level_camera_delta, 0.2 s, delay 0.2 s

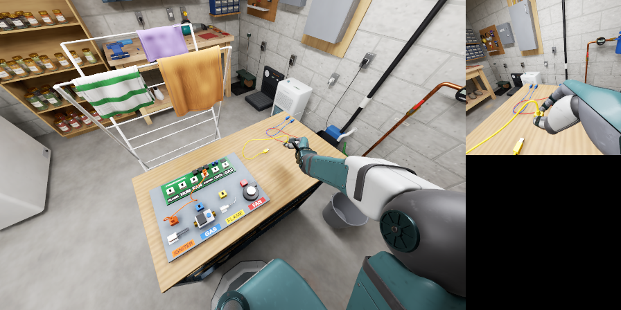R 255 542 495, -45 64 63, 81 -1 59, 1, tips 15 36 124, 16 59 125, 7 45 63. Base. Head 58 52. Camera 684, 0 79 62, 100 0 0

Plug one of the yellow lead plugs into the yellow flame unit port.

R569500519503514506499t501513495i502486495m500500501 B500500500 E499500
